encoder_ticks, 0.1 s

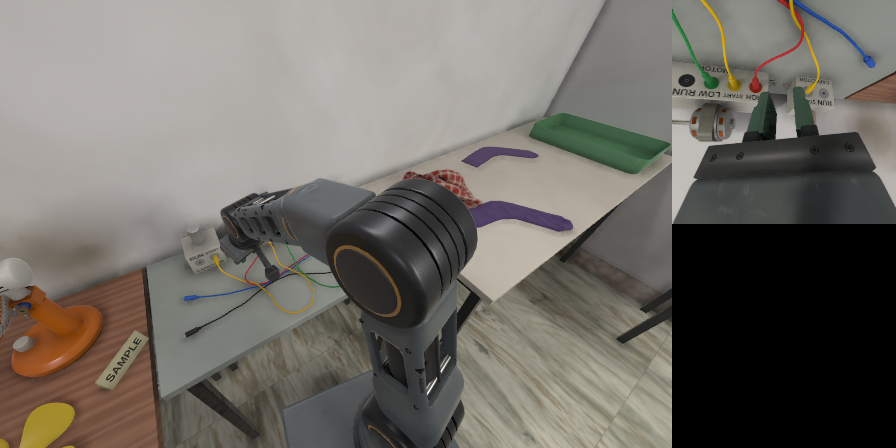R joints -25 9 114 -1 30 -8, 492 197 108, 43 19 -88, -54 84 -8, 24. Torso joints 336. Base. Camera 17 137 589, 69 -26 -68, -36 -93 0
1767,2146,3343,2034,2384,1955,24,336,0,0,2048

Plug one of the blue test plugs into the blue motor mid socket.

1698,2192,3284,2071,2424,1800,24,336,0,0,2048
